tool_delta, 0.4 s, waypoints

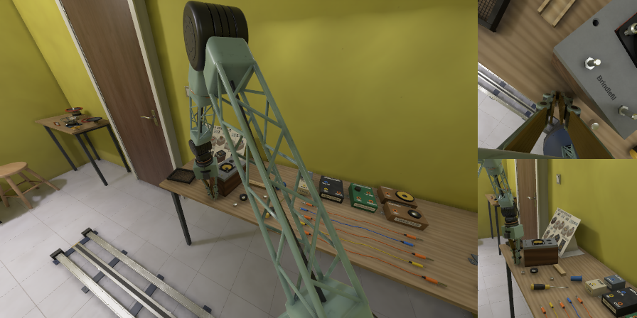R -150 692 687, 10 99 1, 99 -10 10, 8. Base. Head -24 32. Camera 721, 0 54 84, 100 0 0

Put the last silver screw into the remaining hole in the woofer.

R496494399460509516492 B500500500
